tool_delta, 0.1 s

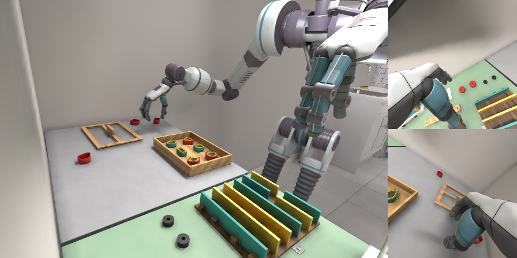R -176 328 1060, 0 100 1, -85 0 -52, 58, tips 21 19 153, 33 97 154, 9 97 154. L 228 83 344, 0 100 0, 78 0 63, 119, tips 22 14 152, 30 -130 154, 6 -130 154. Base. Camera 416, 2 34 94, 100 -7 0

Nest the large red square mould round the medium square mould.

R467512500500499519501t500500500i500500500m500500500 L500500500 B500500500
